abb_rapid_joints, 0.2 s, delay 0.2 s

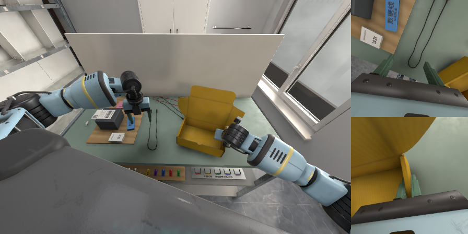R joints 69 26 -77 99 -151 80 71, 537 -96 899, 55 0 -84, -1 -100 0, 9. L joints 83 59 -73 106 -99 95 77, 442 326 989, -2 1 -100, 51 -86 -2, 78. Torso joints 499. Base. Camera 116 26 1425, 66 23 -71, 33 -94 0
T_ROB_R: MoveAbsJ [69.2,26.0,-76.7,98.8,-150.7,80.4,71.2], vmax, fine, tool0;
T_ROB_R: g_MoveTo 9.4;
T_ROB_L: MoveAbsJ [82.6,59.0,-72.5,106.4,-99.3,94.5,76.5], vmax, fine, tool0;
T_ROB_L: g_MoveTo 78.4;
Set_torso [498.7];
Set_base [0.0,0.0,0.0];

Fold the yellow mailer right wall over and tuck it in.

T_ROB_R: MoveAbsJ [69.1,26.1,-76.6,99.0,-150.7,80.4,71.4], vmax, fine, tool0;
T_ROB_R: g_MoveTo 8.2;
T_ROB_L: MoveAbsJ [82.6,59.2,-72.5,106.6,-99.3,94.4,76.5], vmax, fine, tool0;
Set_base [-10.4,67.7,-4.4];
